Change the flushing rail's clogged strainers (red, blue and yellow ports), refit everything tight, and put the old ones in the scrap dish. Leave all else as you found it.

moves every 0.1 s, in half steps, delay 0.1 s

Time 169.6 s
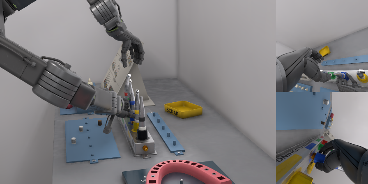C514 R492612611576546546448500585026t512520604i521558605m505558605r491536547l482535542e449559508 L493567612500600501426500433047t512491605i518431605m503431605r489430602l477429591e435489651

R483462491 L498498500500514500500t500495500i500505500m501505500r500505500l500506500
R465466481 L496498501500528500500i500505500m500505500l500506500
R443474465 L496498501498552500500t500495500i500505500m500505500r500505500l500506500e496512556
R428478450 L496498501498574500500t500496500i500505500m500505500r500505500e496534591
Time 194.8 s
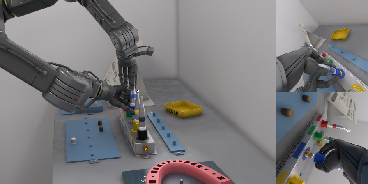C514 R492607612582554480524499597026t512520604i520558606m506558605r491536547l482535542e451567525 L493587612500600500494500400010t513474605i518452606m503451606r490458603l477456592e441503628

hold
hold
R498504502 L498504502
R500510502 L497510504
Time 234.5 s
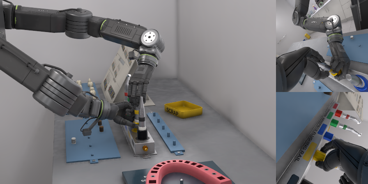C514 R497614592588541475527500596022t514524604i519559605m509557605r492535552l483533547e448565512 L496595592500600500546500589029t513481605i517440605m503440605r489439602l477437591e445537646

R494500497500454500500m495478489r500500498l500500498
R494500497502452500500
R494500499502450502500
R494500497500450502500i497477491m494477488r500500498l500501498 Lt500496500i500501501m500502501r500503500l500503500
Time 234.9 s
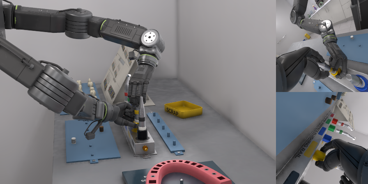C514 R497614592592540497504499600022t514524604i520558605m510557605r492535550l483533545e447561506 L496595592500600500546500589029t513481605i517440605m503440605r489439602l477437591e445537645

R494500497500450502500 Lt500495500i500503501m500504501r500505500l500505500
R496498499500450500500e485490469 Li500504500m500505500l500505500
R494494501500450500500i498476491m502480490r499501499l500501499 Lt500494499m500502499
R493494503500450500500 Lt501486496i500507498m500504498
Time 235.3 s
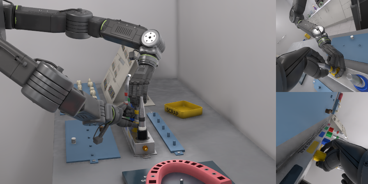C514 R498615593589541522477499597020t512524604i520558605m501554605r492535548l482534543e445559499 L497595592500600500546500589021t513477605i517443605m503444606r489444602l477442591e445537645

R493496503498452500500 Lt499500500i500501500m500501500
R493502495498456500500i495479492m495482489r500501499l500501500
R494502491498468500500 Lt499505501
Rt505543475i496481493m496484491
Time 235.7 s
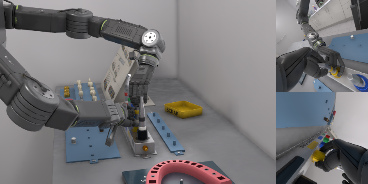C514 R498614594580541544452499588020t514522604i521556605m508553605r491536547l482535543e436568496 L497595592500600500546500589018t512475604i517445605m503445605r490444602l477443591e445537646

Lt500501500
hold
hold
hold
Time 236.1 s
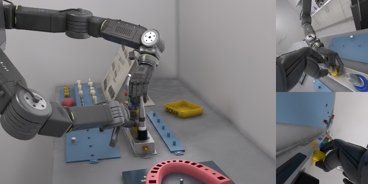C514 R498614593578541548447499585020t513523604i522557605m508554605r492536547l482535543e432574497 L497595593500600500546500589019t512477605i517445605m503445605r490444602l477443591e445537646

Ri496479492m496482490
hold
L492498499
Rm505485492
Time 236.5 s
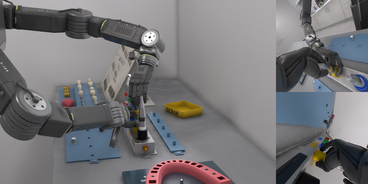C514 R498614593578541548448499585019t513523604i522558605m499552605r492536547l482535543e431574497 L497595593500600500546500589019t512477605i517445605m503445605r490444602l477443591e445537646

hold
hold
Rt506541476i495478491m500483490
hold
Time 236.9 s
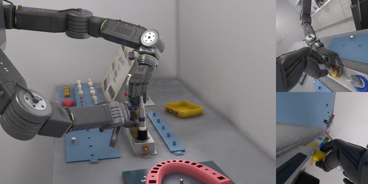C514 R498614593578540548448499585020t513524604i522558605m506553605r492536547l482535543e431574497 L496595592500600500546500589019t512477605i517445605m503445605r490444602l477443591e445537646

hold
Rt503525490i498487496m499490495 Lt500495500i500505500m500505500r500506500l500505500
Rt500503500i501499500m500499500 L494496501500496500500
R490498498500504500500t500499500i501501500m500501500 L494496501500486500500t500495500i500505500m500505500r500506500
R492498499500508500500t500499500i501501500m500501500 L494496501500472500500t501500500i500505500m500505500r500506500l500505500e497492536
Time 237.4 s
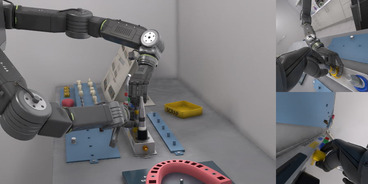C514 R498614593578541548448500585021t513523604i521558605m506554606r492536547l482535543e431574497 L496595592500600500546500589014t512475605i517448605m503448605r489448603l477446592e445537646

R494498501498516500500t501499499i501502500m500501499 L496498501500448498500t501500500i500501500m500505500r500506500
R493498505500522500500t501499499i500502500m500501499 L496498501500422498500m500505500r500506500l500505500e491468584
R493496507500528500500t501493500i500507500m500508499r500500501l500499501 L496498501500400500500i500499499r500505499l500505500
R495496503500532500500t500491500i499508500m500511499r500498505l501498504 L495498503498386500500t501489497i500506498m500502499l500505500
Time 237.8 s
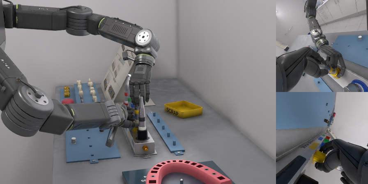C514 R497615593581541542454500589028t513519604i522561605m506557606r492536547l482535543e434570496 L496595592501600501523499597012t512476605i518450606m503453606r489455603l477451592e445534655

R499498496498534500500t500493500i499505500m499508499r500499504l500499503 L496498501498378500500t502481494i500510497m500503498e488392532
R499502494498536500500t500497500i499500500m499503500r500498506l501498503 L492498497498374500500t503476491i499513496m501505497
R497502495498532500500t500501500i499498500l500499504 L492498499496392499500t504478492m501506496
R496500497498524500500r500499504 L496496501496418497500t506478492m501507496l500501500e489360382
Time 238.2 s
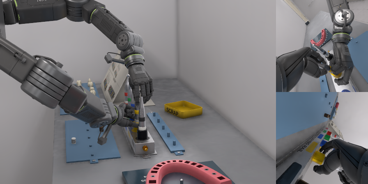C514 R497614593587540528470499595044t513510604i521567605m505567605r492535551l482534546e446556499 L496595592500600502458498591008t509473604i518452605m503453606r489458602l477456592e443519662

R496500497498516502500m500499500r500500502 L497496506498444500500t510478492m501509496e487410402
R496500499500512502500 L495496503500456500500e490456441
R497500504500510500500l500500501 L495498503500462500500
R497498506500510500500 L496498501500462498500
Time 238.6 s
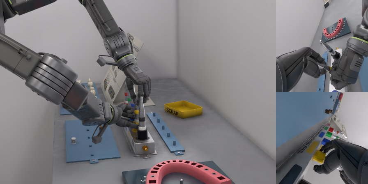C514 R497614592590541517482500598041t513512604i520566605m505566605r492534555l482533549e448555501 L496595592499600500426500567008t508472604i518452605m504452606r489458602l477457592e441499646

R497496506498510500500 L496498501500462498500t511479492i499512495m500510495e509536540
R497496504500514500500r500500501 L496498501500448498500e511548539
R498498502500522500500 L496498499502420498500e516574537
R498498502500530498500 L496498499500390498500e520600526
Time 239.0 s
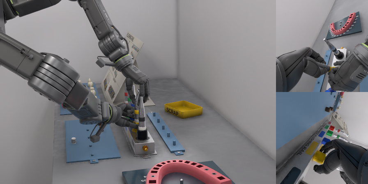C514 R497614593590541511487500599041t513512604i520566605m505566605r492534555l482533550e449555502 L496595592500600500413500549008t511472604i518450606m503452606r489458602l477457592e442504652

R497498504500536500500 L496498499500370500500e522604492
R497498504498538500500 L496498501500364500500
R497500504500538500500 L496498499502362500500
R496500501498538500500t500505500i500495500m500495500e509520542 L494498499502366500500e508522388
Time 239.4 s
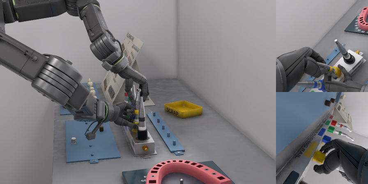C514 R497614593591541495506499600041t513512604i520566605m505566605r492534555l482533550e450557507 L496595593500600499401499487008t512472604i518450606m503453606r489458602l477457592e445518652

R498500502500534500500 L494500499502376500500e497486371
R497500504500530500500i500495500m500495500 L496498499502394500500t505480492i499515494m501507496e487466370
R498500502500522500500t499504500i500495500m500495500 L496498497502420498500e484474389
Ri500500499m500495500 L496496497502452498500t502489496i500509497m500504498
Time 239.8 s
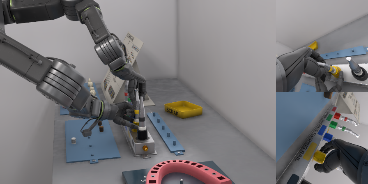C514 R497614592588541477525500597033t513517604i520562605m505561605r492534556l482533550e451561513 L496595593499600500433499426008t514472604i518449606m503454605r489458602l477457592e445518634

R500498500498502500500t500503501i500501500m501500500 L496496497500488498500t500499500i500501500m500501500
R498498500498492500500t500503501i500501500m500501500 L498498500500524500500t500501500i500499500m500499500r500499500l500499500e502496521
R498498500500484500500t500504500 L496498499500560502500t501502500i499498500m500498500r500498500l500498500e510506565
R498498498500476500500t500506500 L496500501500590502500t501502500i499498500m500498500r500497500l500497500e515526604
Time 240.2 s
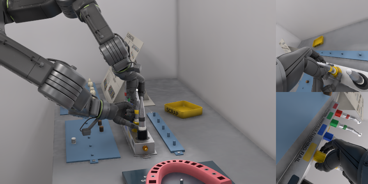C514 R497614592587541474529500596029t513520605i520562605m506560606r492534556l482533550e451562514 L496595592500600500445500416010t513473605i518448606m503452606r489458602l477457592e443515627

R498498500500468500500t500506500 L498500502500612500500t500503500i500498500m500498500r500496500l500496500e511538630
R498498498500464500500t500504499i500497500m500497499 L500498502498626500500t500507500i500494499m500490499r500492500l500489500e501536636
R498498500500462500500t501512497i499493499m500492498r500500498l501501498 L500498500498634498500t499507500i500492498m501486499r500489500l500485500
R498498498502462500500t502520493i499490498m500490497 L498496502498636498500i500494499
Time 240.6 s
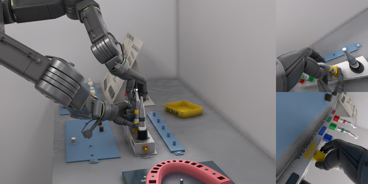C514 R497614592590541487514500599027t513522605i520562606m505560606r492534556l482533550e450558510 L496595592499600501409499458018t514477604i518444606m503448605r489453602l476451592e445519645

R498498498502462500500t502519494r500500497 L496498501498638498500i500498500m500496500r500490501l500492500
R496498497500462500500t502520493l500500498 L495498503500634500500e482510578
R496498499500464500500t502520493i499491498m500491497r500500498 L495498503500626500500
R496498499500466500500t501518494i499492498m500492497r500500498l500500498 L497498504498616500500i500501500m500501500r500498500
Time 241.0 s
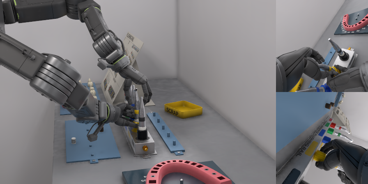C514 R497614592591541507493500600024t513523605i520560605m505558605r492534553l482533548e449555504 L496595592499600501406499533030t513482604i518439605m503438605r489441602l476438592e443520662

R496498499500468500500t501519493r500500498l500500498e491494480 L502496502496610499500
R496498499500470500500t502521493i499491498m499491497r500500498 L502494500496606499500e492586521
R496498501500470500500t502519494i499493498m499492497r500500498l500501498 L502494502496608499500t500495500i500505500m500504500r500506500l500505500
R493494507502466500500t502520493i499491498m499491497r500500498 L497498504496616499500
